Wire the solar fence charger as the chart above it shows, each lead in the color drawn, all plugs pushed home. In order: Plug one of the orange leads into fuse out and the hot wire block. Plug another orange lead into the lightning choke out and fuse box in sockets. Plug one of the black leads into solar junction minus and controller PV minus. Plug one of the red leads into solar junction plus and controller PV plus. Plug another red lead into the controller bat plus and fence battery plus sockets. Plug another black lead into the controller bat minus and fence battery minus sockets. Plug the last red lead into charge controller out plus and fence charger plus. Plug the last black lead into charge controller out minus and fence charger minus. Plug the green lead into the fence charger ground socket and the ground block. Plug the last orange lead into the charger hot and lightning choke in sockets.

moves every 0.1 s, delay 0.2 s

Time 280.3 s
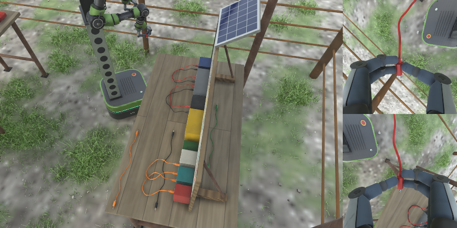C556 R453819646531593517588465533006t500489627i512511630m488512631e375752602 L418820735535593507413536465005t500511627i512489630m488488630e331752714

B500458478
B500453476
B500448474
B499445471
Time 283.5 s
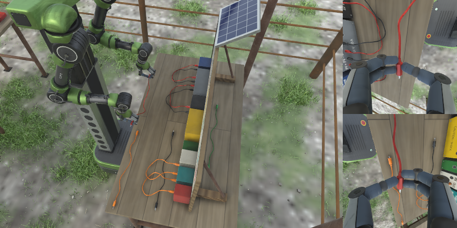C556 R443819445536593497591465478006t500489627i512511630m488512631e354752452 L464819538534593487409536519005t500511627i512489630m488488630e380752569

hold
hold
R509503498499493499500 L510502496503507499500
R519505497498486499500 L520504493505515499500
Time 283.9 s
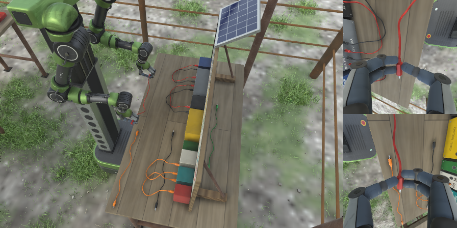C556 R443819445536593497591465478006t500489627i512511630m488512631e354752452 L464819538534593487409536519005t500511627i512489630m488488630e380752570

R527507497497481499500t500508496i500492496m500491495 L528505491507520499500t500492496m500508496
R529507497496480500500t500507497i500493496 L531505490508522499500t500493496i500507496
R528507498496480500500 L531505490508522498500
R527506498496480500500m500492496 L530505489508522498500
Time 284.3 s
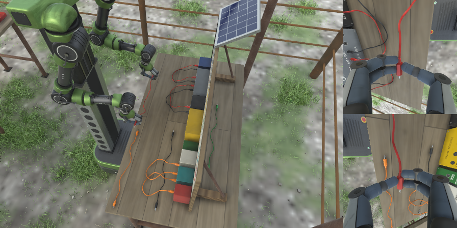C556 R452822444537593502593463500006t500488627i512511630m488512631e361756450 L473821535532594487417534543006t500511627i512489630m488488630e389756569

R526505498496480500500 L528505490508522498500
R525504498496480500500 L528505490508522498500t500493497m500507496
R525503499496480501500 L528505490508522498500
R525502499496480502500 L529505490508522499500i500507497
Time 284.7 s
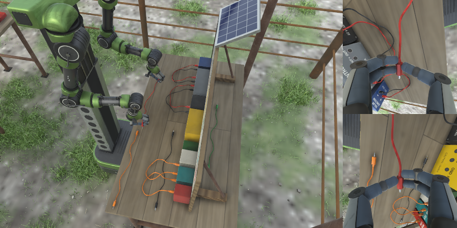C556 R460823444536593506591464522006t500488627i512511630m488512631e370759448 L482823532530594487430531564006t500511627i512489630m488488630e400760566

R526501499496480503500 L529505490508521499500
R525501499496481503500 L529505490508521500500
R524501500496481503500 L528505490508521502500
R523500500496481503500 L527504490509521504500
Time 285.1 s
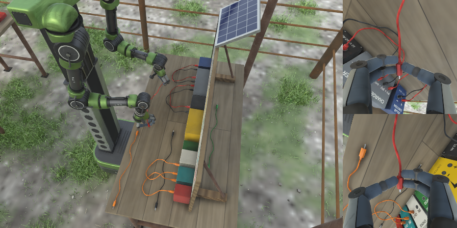C556 R469824444531595510584468545006t500488627i512511630m488512631e380762447 L492825529528595489450524583006t500511627i512489631m488488630e410763562

R524501500496480504500 L526504491510520506500
R525502499496480504500 L526504491510520506500
R525503498496480504500 L526504491510519506500
R525503498497480503500 L526504490510520506500
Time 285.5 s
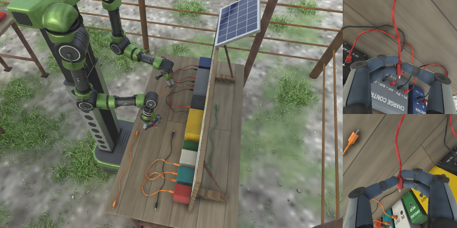C556 R479825444523597512570475567006t500488627i512511630m488512631e391763447 L503827526518598495474510596006t500511627i512489631m488488630e422764555

R525503499497480503500 L526504490510520506500
R525503499497480503500 L525504490510520506500
R525503499496481504500 L525504490510520506500
R525503499496481504500 L526504490510520506500
